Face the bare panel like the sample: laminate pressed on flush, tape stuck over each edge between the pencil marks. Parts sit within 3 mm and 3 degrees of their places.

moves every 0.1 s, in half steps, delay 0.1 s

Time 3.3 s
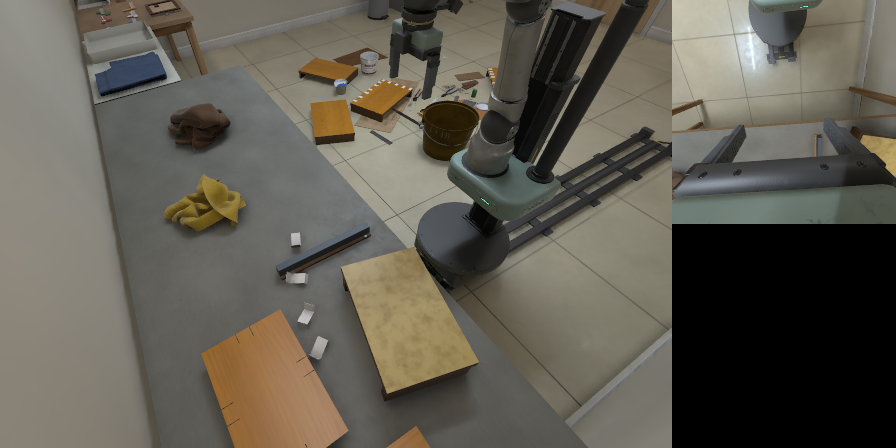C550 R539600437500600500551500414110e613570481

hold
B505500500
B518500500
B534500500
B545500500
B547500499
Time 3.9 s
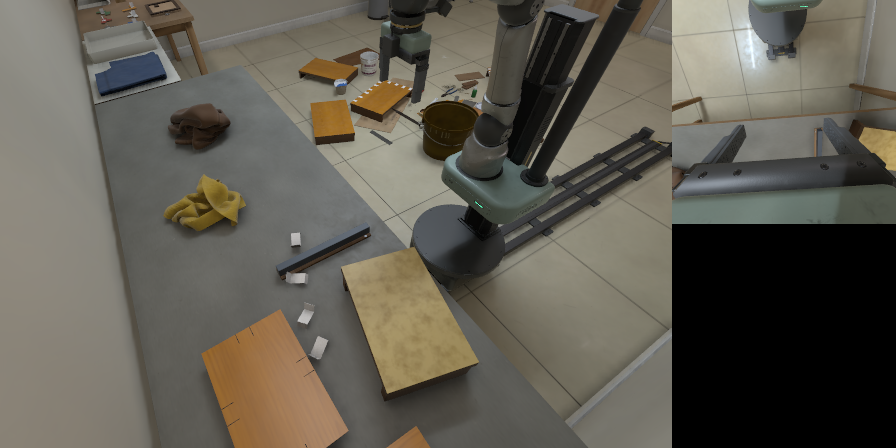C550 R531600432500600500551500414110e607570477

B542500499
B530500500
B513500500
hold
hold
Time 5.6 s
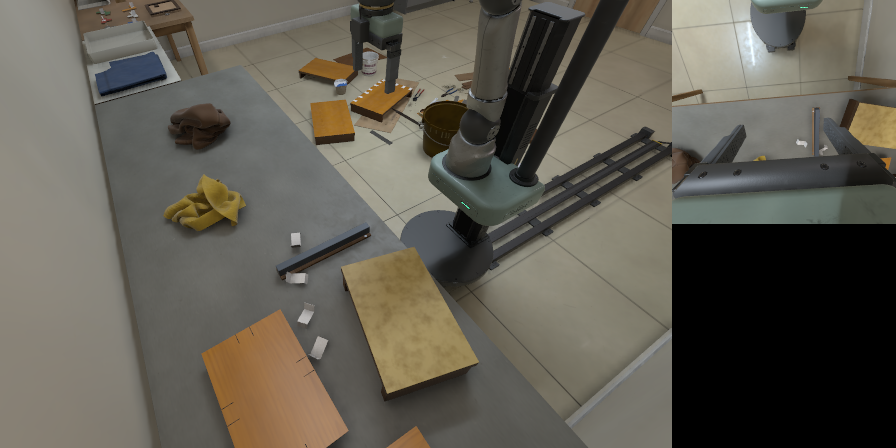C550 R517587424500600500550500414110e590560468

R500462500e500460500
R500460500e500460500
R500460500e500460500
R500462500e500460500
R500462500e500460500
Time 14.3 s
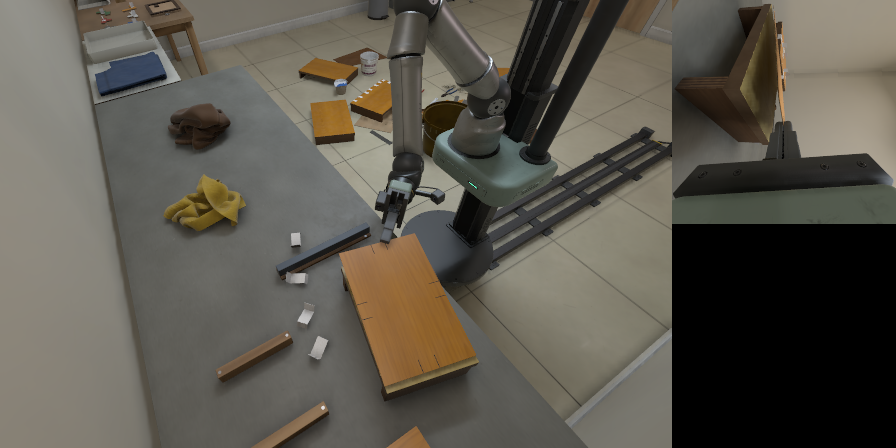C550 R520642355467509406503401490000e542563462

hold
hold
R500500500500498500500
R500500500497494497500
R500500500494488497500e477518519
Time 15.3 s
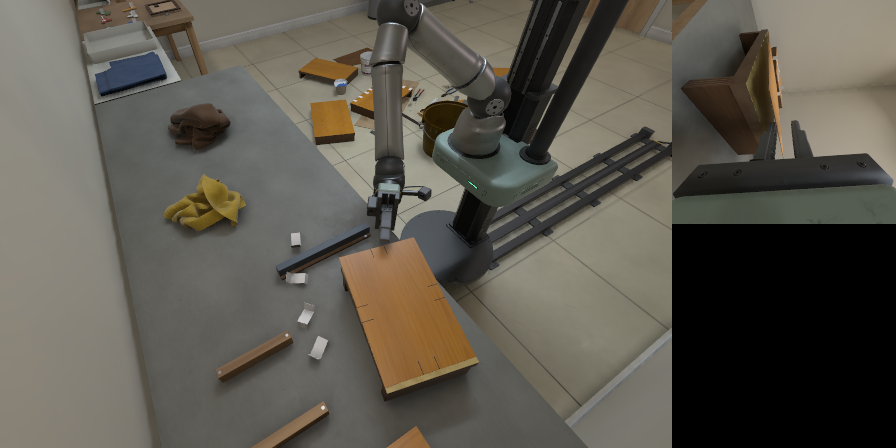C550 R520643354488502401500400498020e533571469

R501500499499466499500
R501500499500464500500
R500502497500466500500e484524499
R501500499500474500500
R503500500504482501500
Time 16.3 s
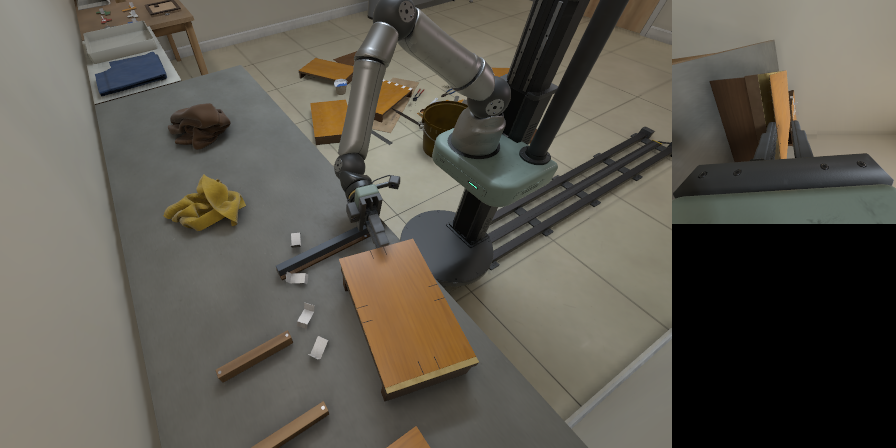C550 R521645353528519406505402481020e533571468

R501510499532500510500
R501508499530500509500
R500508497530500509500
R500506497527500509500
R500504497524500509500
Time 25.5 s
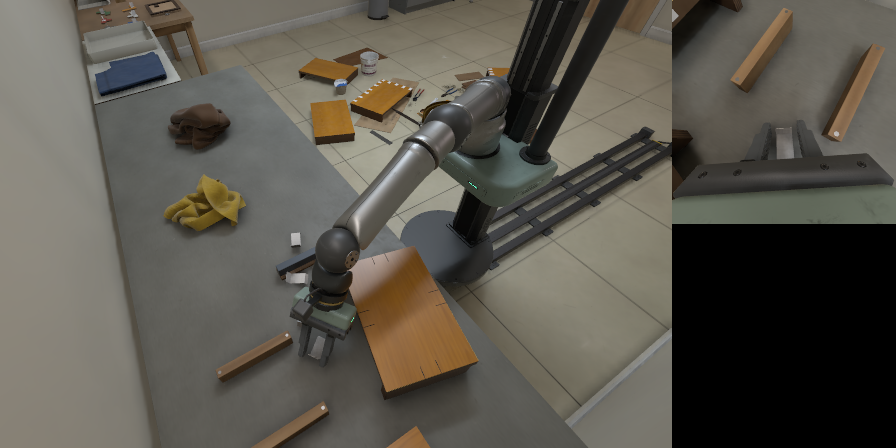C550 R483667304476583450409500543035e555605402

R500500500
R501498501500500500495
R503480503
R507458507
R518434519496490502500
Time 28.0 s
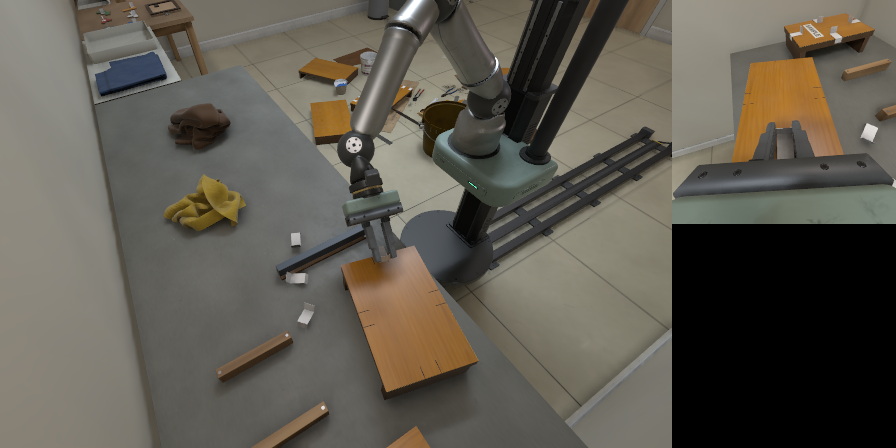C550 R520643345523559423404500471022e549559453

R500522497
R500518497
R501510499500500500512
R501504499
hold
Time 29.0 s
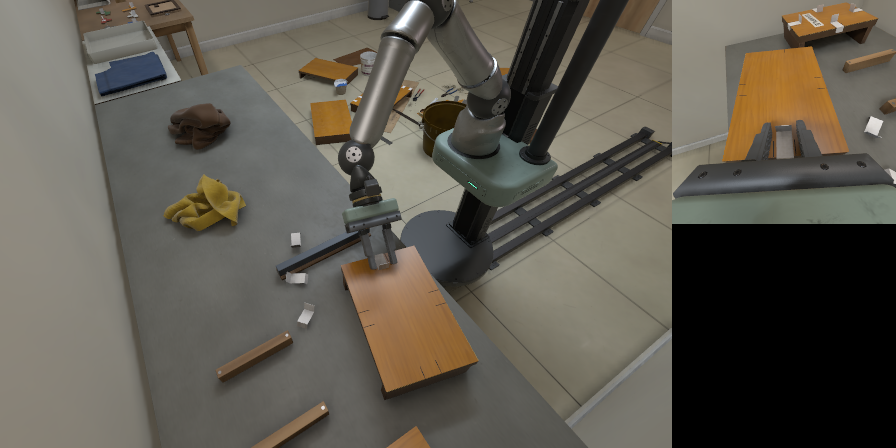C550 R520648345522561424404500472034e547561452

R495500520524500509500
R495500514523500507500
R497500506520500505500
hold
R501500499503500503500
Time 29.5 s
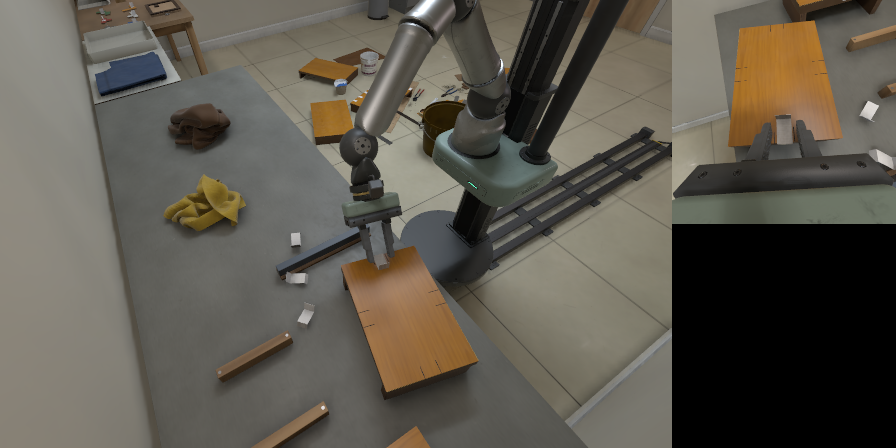C550 R519647349518576438404500472034e556556447

R499502501501500501500
R500500500500500500466
R500500500
hold
hold
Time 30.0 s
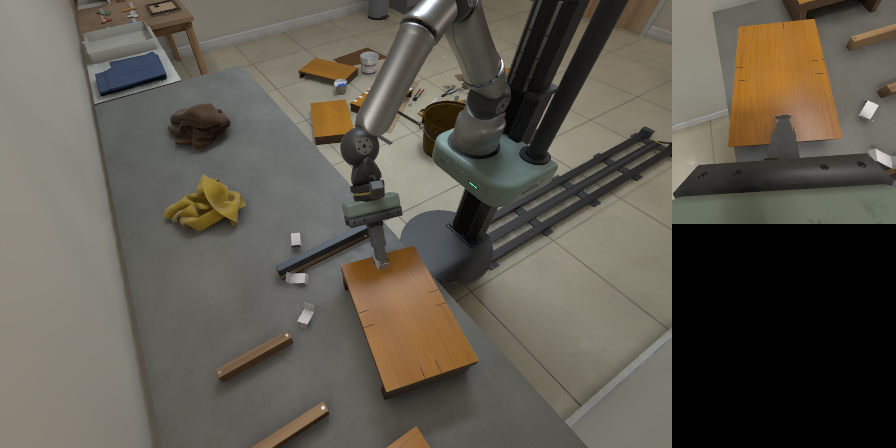C550 R519647349518577438404500472000e557556446

R500502500
R501508499
R501514499
R501518499
R500518497
R501520496
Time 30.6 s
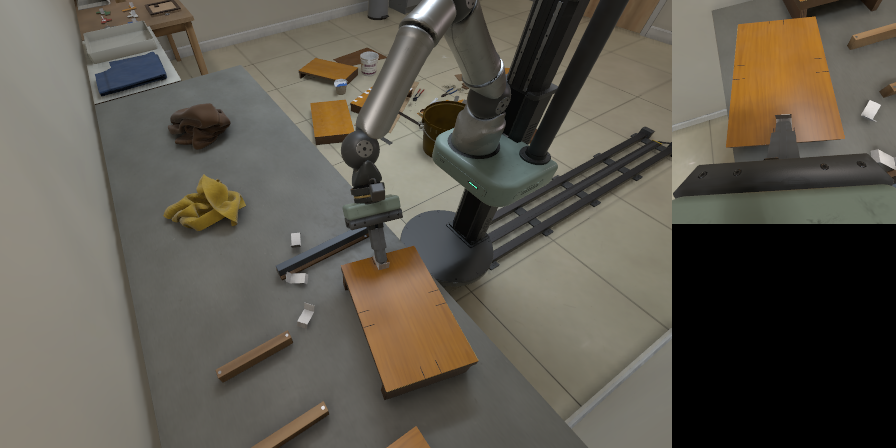C550 R519649349518576438404499472000e556557446

hold
hold
R499496501
R495476509504498498500
R475462518507490501500
R456464528511482502500
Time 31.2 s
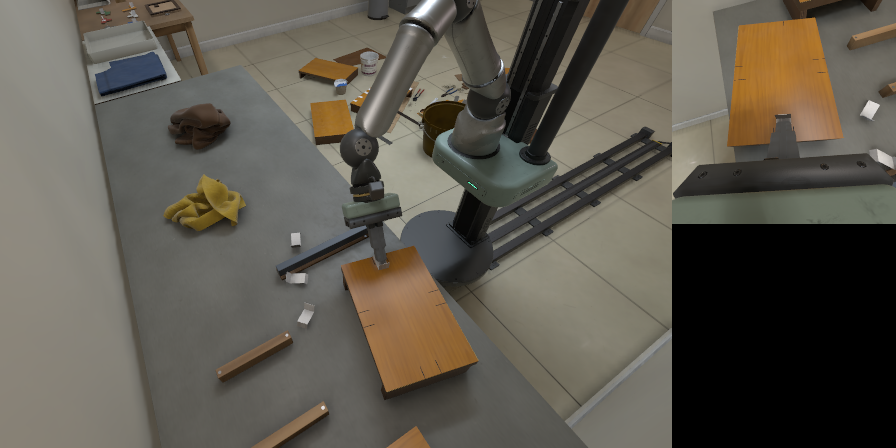C550 R518647349519577439404500471000e557556446

R453484525517476502500
R461498519520470505520
R465506514520468508500
R467506516520470508500
R468506514520470508500
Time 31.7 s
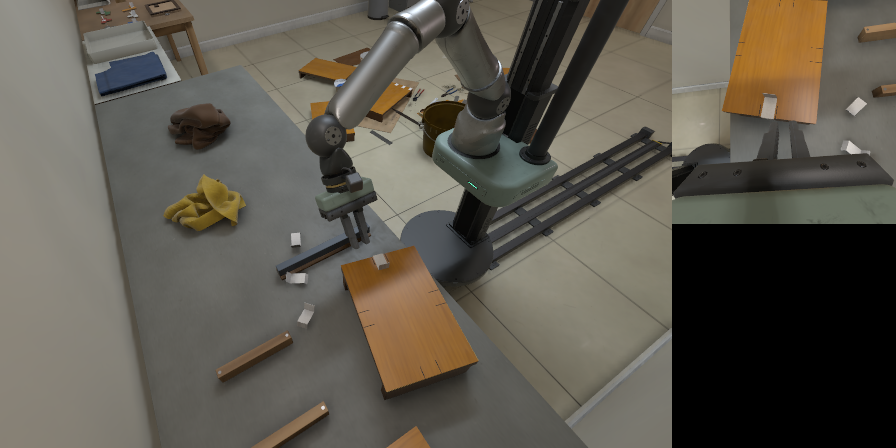C550 R508643355527585455412502452015e551563441

R468508514520468510500
R467508516519468512500
R468508514516470512500
R468508514516470512500
R468508514518468513500
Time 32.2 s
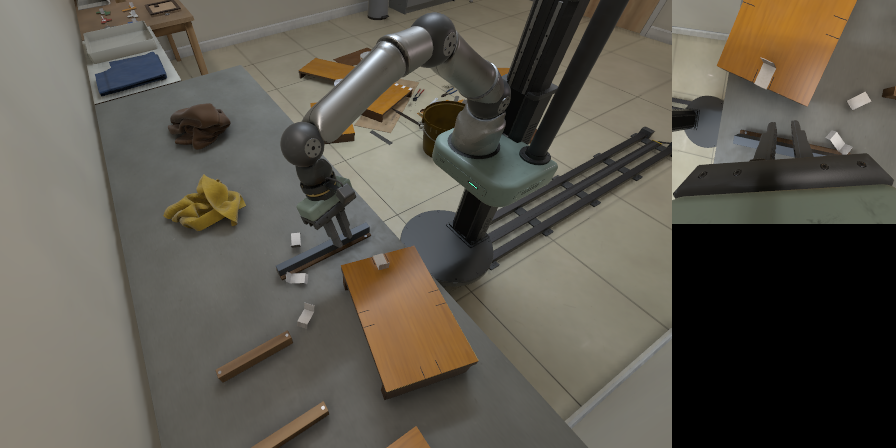C550 R498645360528594482432506427020e546574432

R467510513516468515500
R468508514515468516500
R467508516514468518500
R468508514511470518500
R468512514511470518500
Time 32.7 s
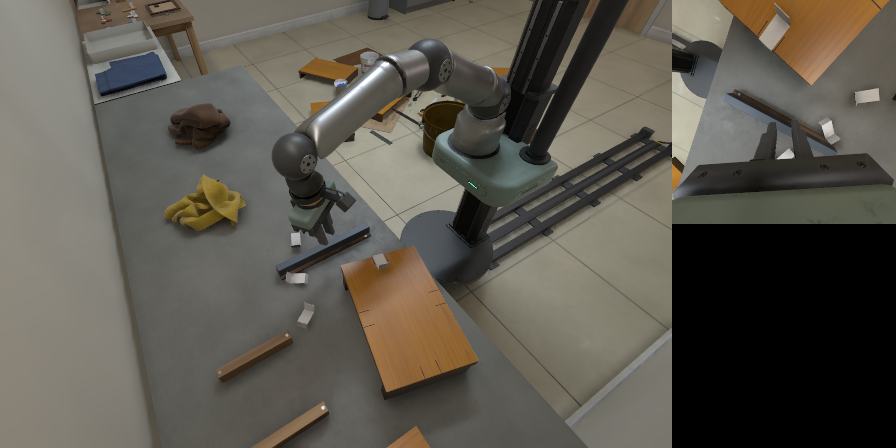C550 R489647364515599504457510410020e544582425

R468510514512468519500
R468510514509468519500
R470512516508470521500
R470514516508470521500
R471516511507468520500
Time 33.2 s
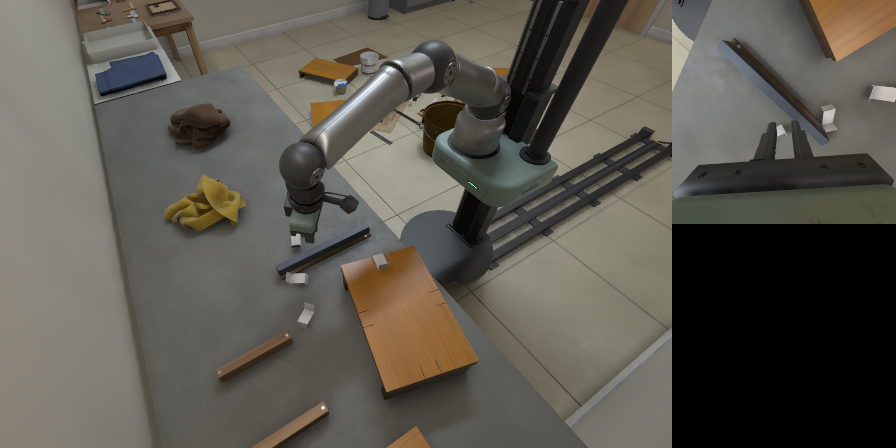C550 R480650368494599515483514402020e547581423

R468520514505468521500
R467526516502470521500
R474534511501480514500
R481538509500490508500
R490528505
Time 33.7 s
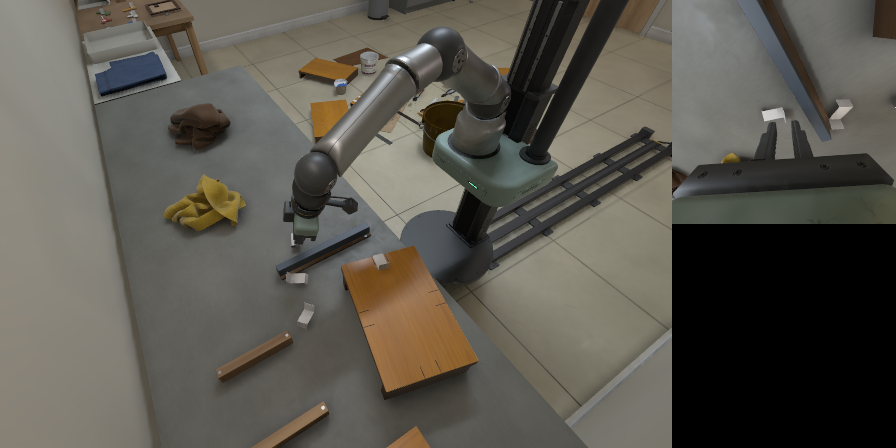C550 R472657372473595514507517402020e550576424

hold
R500500500500500500500
hold
R500502500
R497512500
R496522502
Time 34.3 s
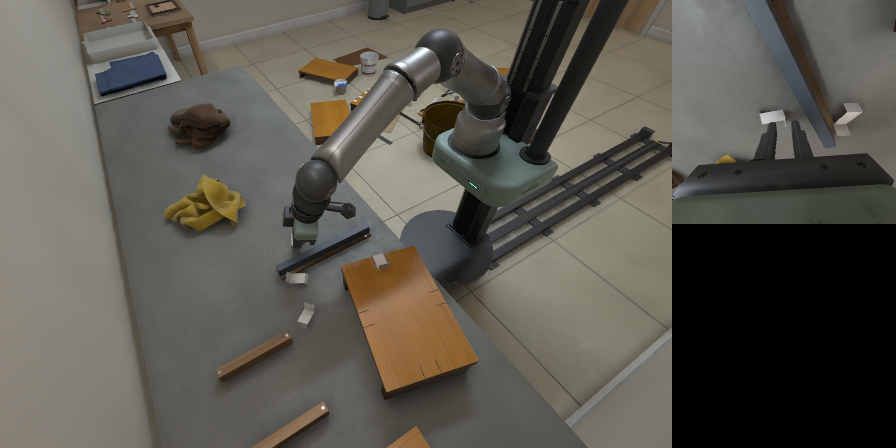C550 R470661372471595514508517402020e549577424

R494524503500502500500
R494520503
R496516502
R496512502
hold
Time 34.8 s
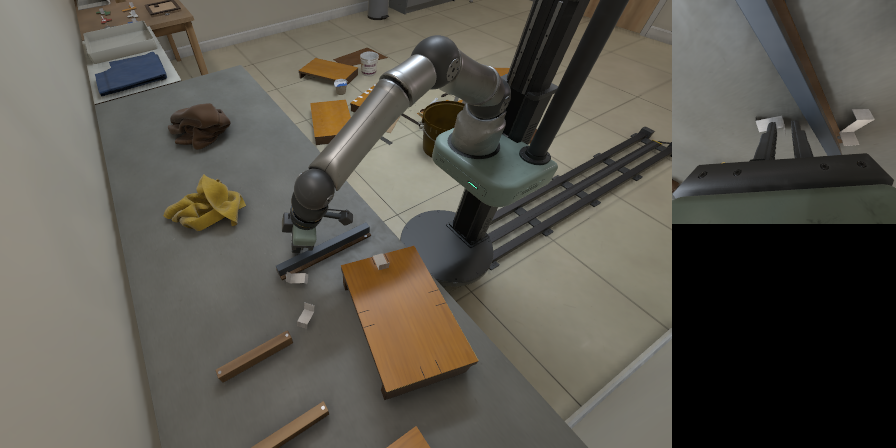C550 R469666373471595514508517402020e548580423

hold
R500500500500500500480
hold
hold
R501502499
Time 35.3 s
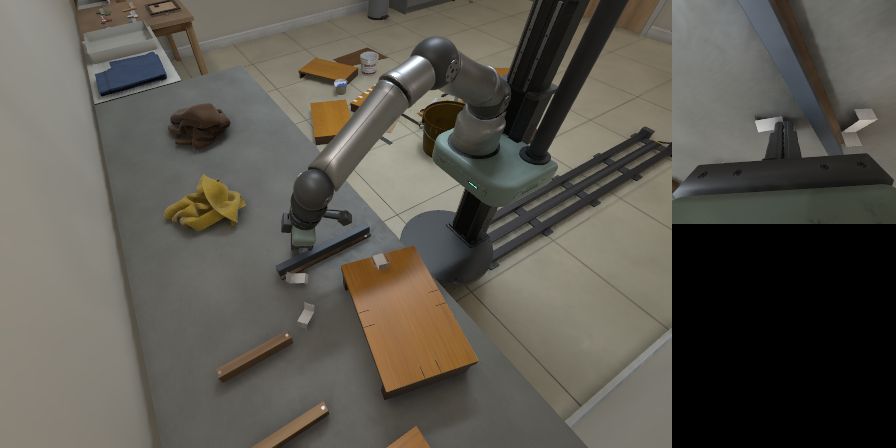C550 R469666373471595515508518402001e547580423

R503502497
R505484494
R509460487499498499500
R516440479497486500500
R523434475497472500500
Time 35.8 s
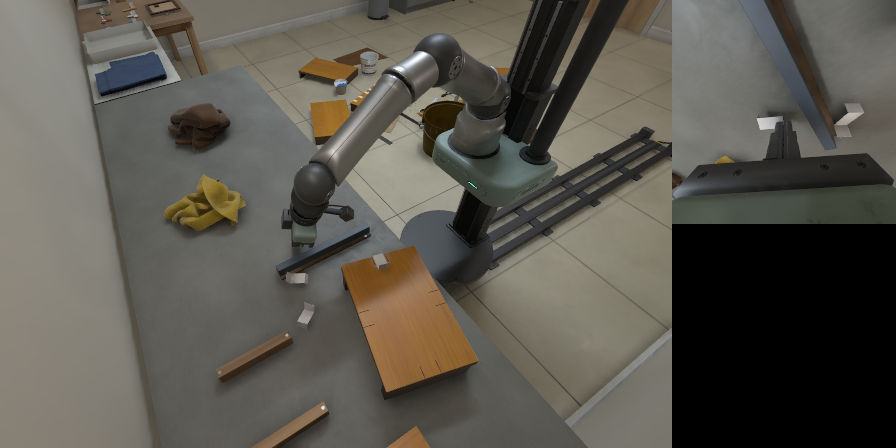C550 R470660371471595514510518402000e549579423

R526442472496466499500
R524460471496464499500
R525474469496462499500
R528478466497462497500
R528482466497462497500
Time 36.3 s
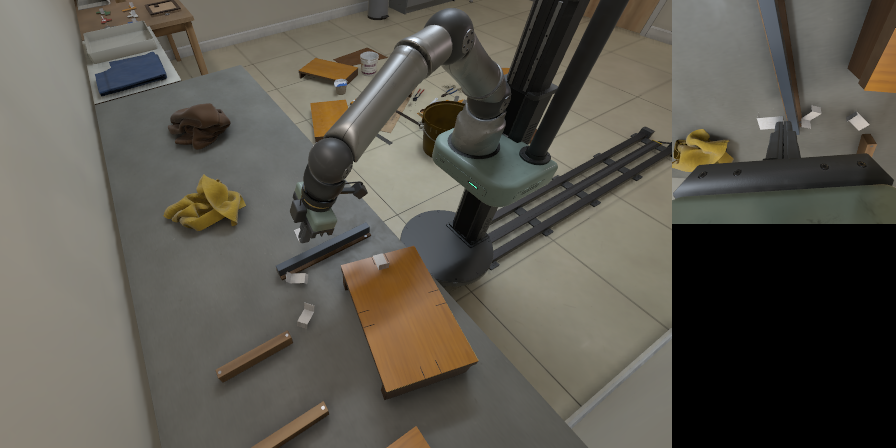C550 R477648363469595500542514411000e553570428

R529486465497462497500
R529488465497462497500
R531492463497462497500
R531496463497462497500
R531496463497462497500
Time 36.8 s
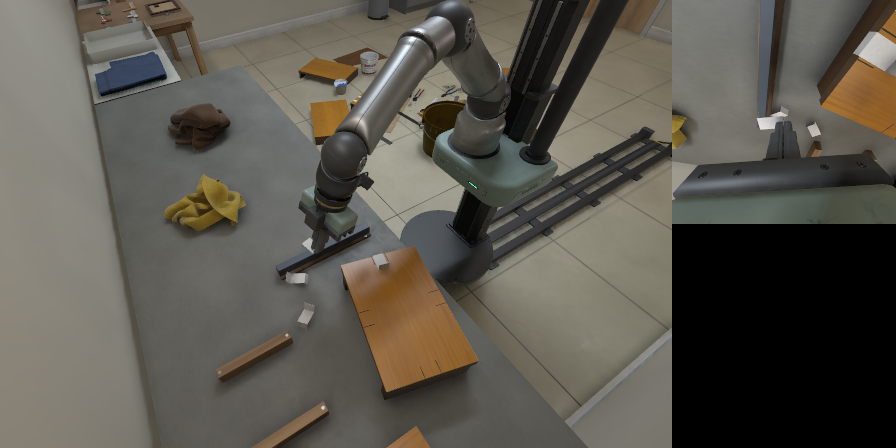C550 R486644353474596487572510432000e554567431

R531496463497464497500
R531496463497464497500
R531498463498462496500
R531496463498462496500
R531496463498462496500
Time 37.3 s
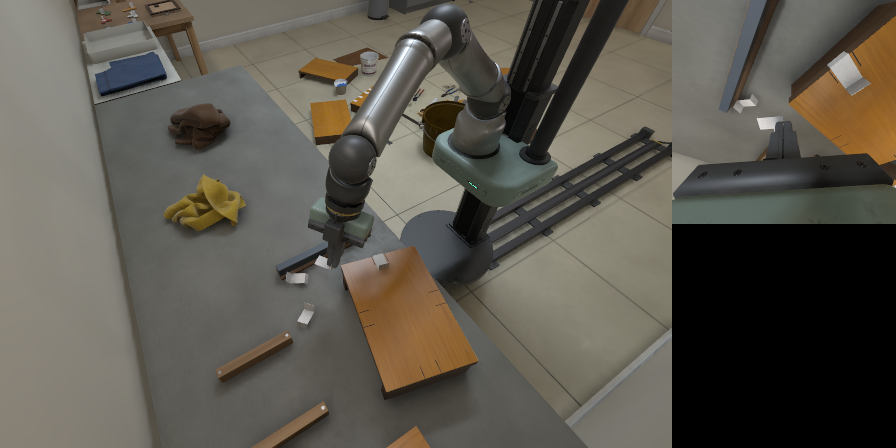C550 R494643343484596477592507462000e552569431

R531496463498462496500
R531496463498462496500
R531496463498462496500
R531496463500462497500
R532498462500462497500
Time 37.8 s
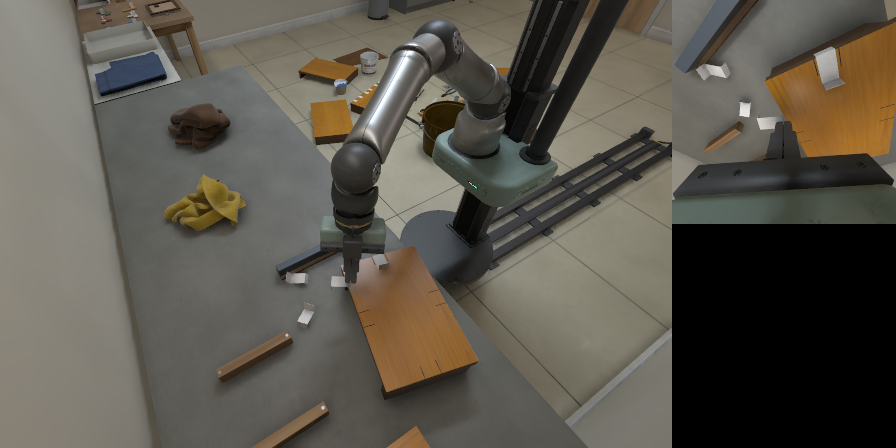C550 R502642333495596472600503495000e548574428

R536498457501462496500
R537498453501466496500
R539502454500476497500
R532504462499488499500
R517502478
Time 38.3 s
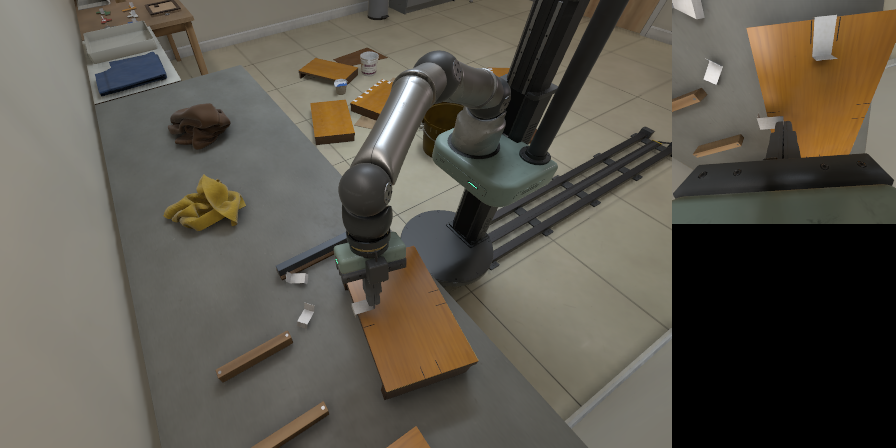C550 R513642321508596474596500528000e548585418

R507502493500500500500
hold
hold
R500512500
R500522500
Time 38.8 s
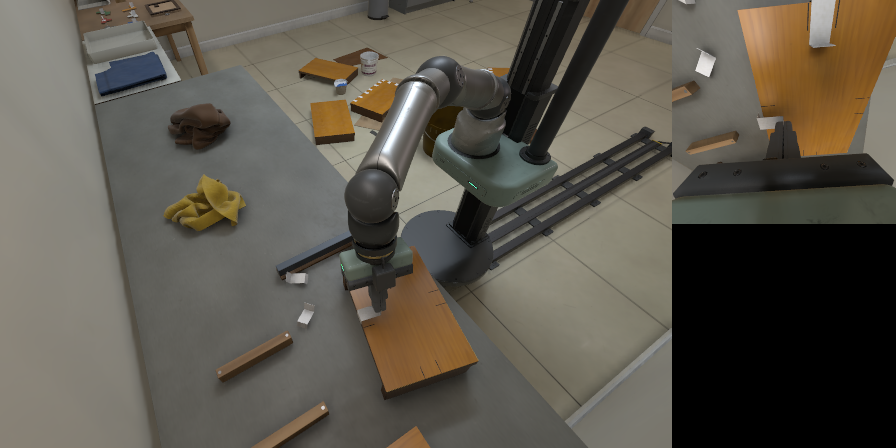C550 R515642319508596473596500528000e550587416

R501526499501500501500
R503520500
R504516501
R501510501500500500520
hold
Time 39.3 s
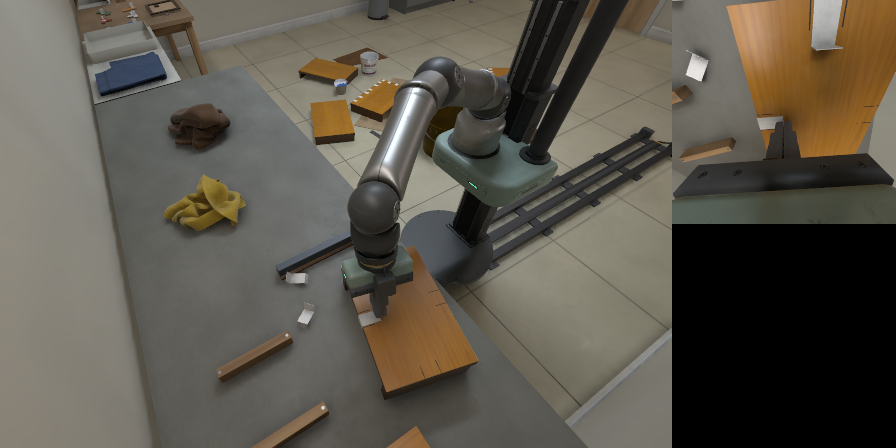C550 R515648319507596474596500529000e549587416

R500502500
hold
hold
hold
R500500500501500499500
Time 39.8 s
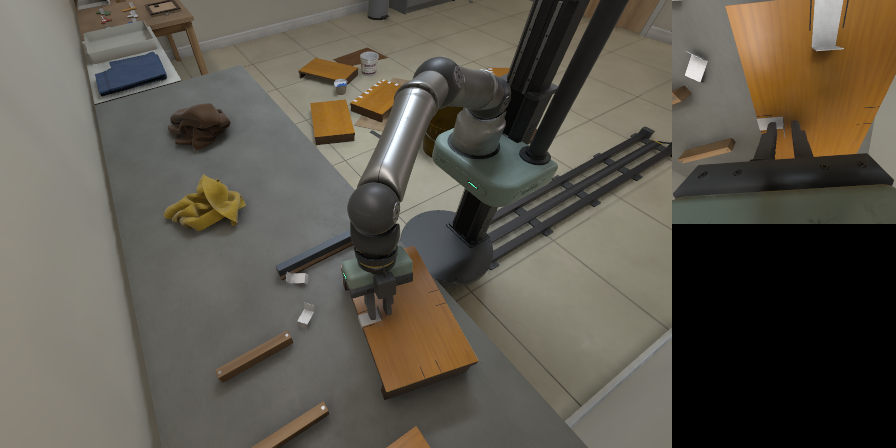C550 R515648319508596474596500529020e549587416

R500502497509500502500
R501506496517500505500
R504510493522500506500
R503512494519500506500
R503516497510500504500
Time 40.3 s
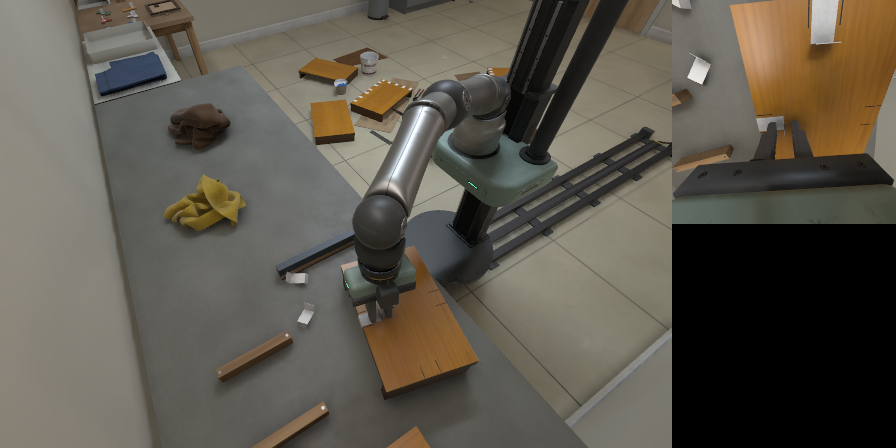C550 R516650318504599487596500529020e553595408

R500518500
R500520500
hold
R500520500
hold
R500516500
R499500501
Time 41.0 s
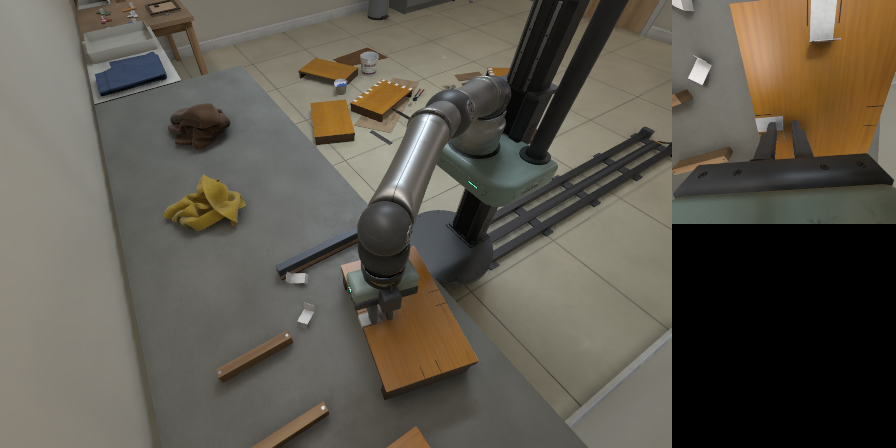C550 R516650318503599489596501528020e555599405

R497480506
R487452518
R472440534500502500500
R454466553497508500500
R439500567496514502493e454430583
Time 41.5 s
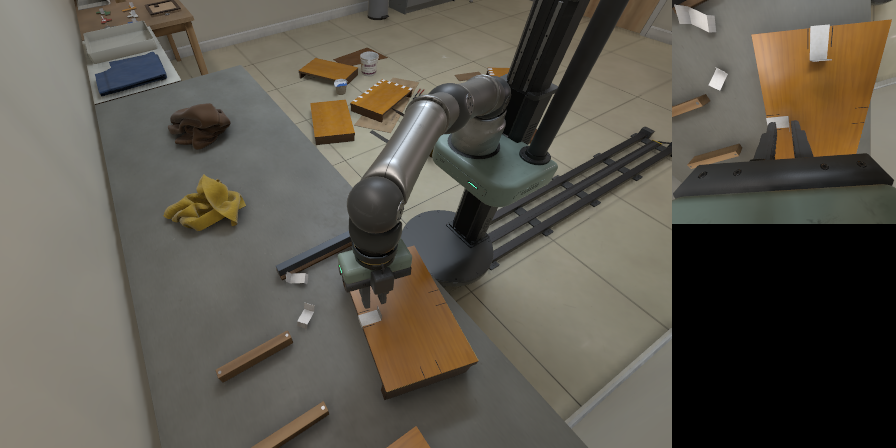C550 R511641323503599489596500527020e554596406

R430512571494518503500
R428518564494518503500
R422518559494518503500
R415518552494520503500
R410520542494520503500
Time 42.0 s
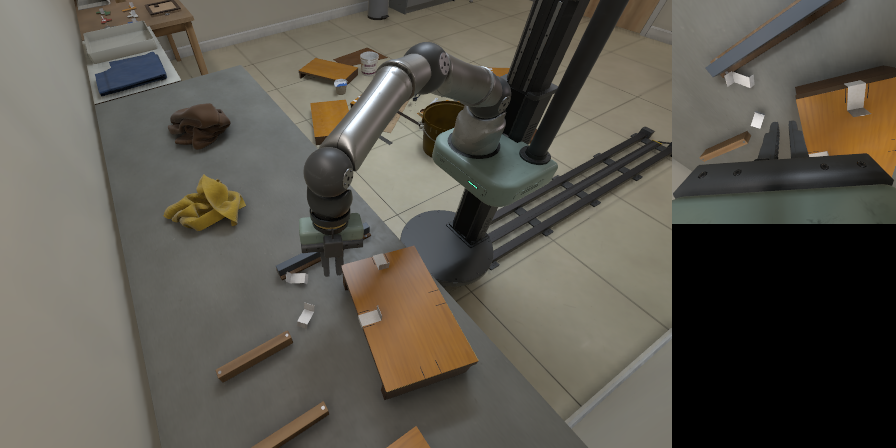C550 R491645341498599484599504510013e543583425

R408522535494518503500
R414534530494516503500
R423546525496514504500
R451550515497510503500
R480542504
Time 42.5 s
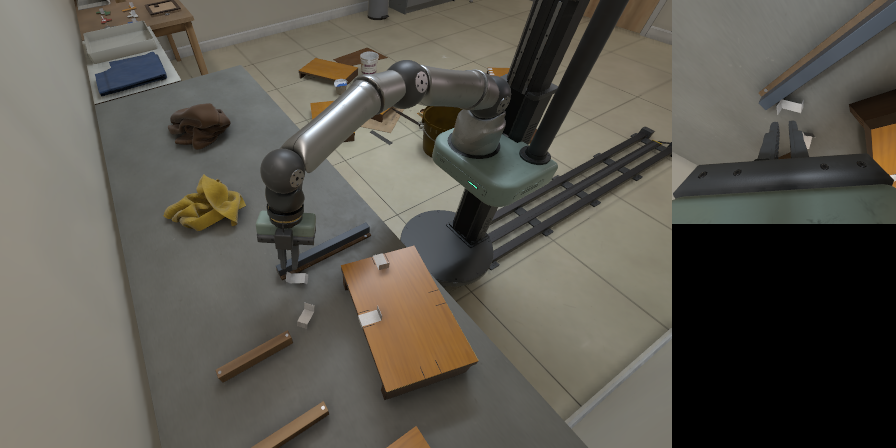C550 R468655350492598480600507494013e535593428

R496522499
hold
R500500500
hold
R501504499
R500512497
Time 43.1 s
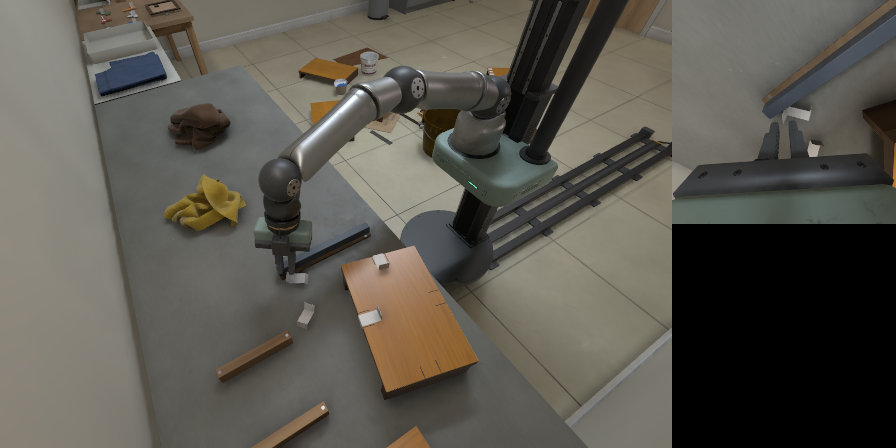C550 R467659350492598480600507493013e533596428

R498522493
R498526493
R500524494
R498518496
R500514497
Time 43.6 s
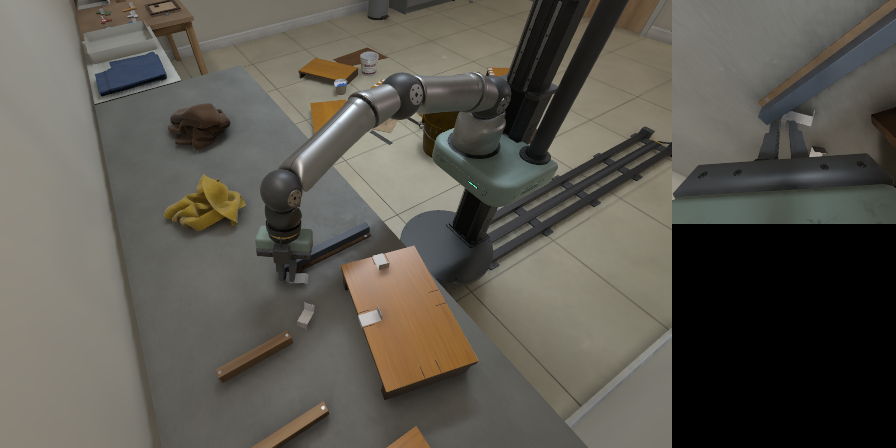C550 R466665348492598480600507493013e533599426

R500506500
hold
R499500499500500500487
R500500500
hold
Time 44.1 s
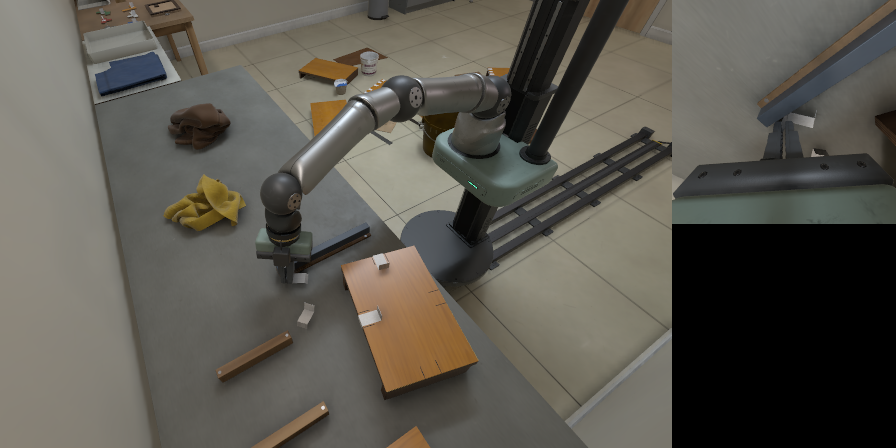C550 R466665348492598480600507493003e533601426

hold
R499502501
R504484498
R510462492501502501500
R527440479500510500500
